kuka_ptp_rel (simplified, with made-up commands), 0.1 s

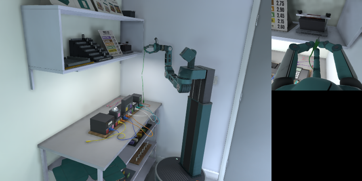R joints 97 92 78 97 -82 105, 250 -509 1478, 78 -60 -16, -60 -67 -43, 12, tips 0 -16 152, 11 6 152, -13 7 151. Torso joints 554. Base. Camera 1111 1434 1671, -35 -89 -30, -93 36 4

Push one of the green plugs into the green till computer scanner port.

PTP_REL {A1 0.14, A2 -0.80, A3 1.38, A4 -0.35, A5 -0.09, A6 0.86}
GRIP(0.0)
SET_thumb({thumb_x 1.0, thumb_y -3.0, thumb_z 2.0})
SET_index({index_x 3.8, index_y 1.9, index_z 2.1})
SET_middle({middle_x -3.9, middle_y 1.9, middle_z 2.0})
